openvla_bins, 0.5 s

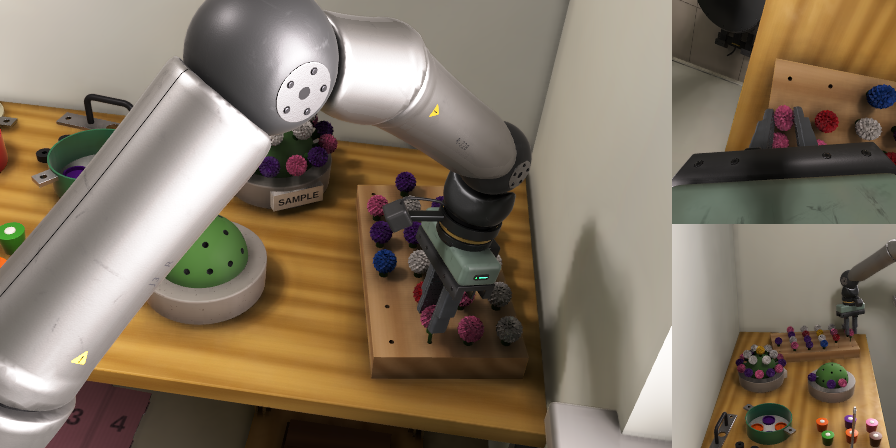R 117 108 910, -21 80 57, -30 -61 74, 24. Camera 736, 4 -78 -62

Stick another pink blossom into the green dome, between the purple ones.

103 83 112 115 151 125 46
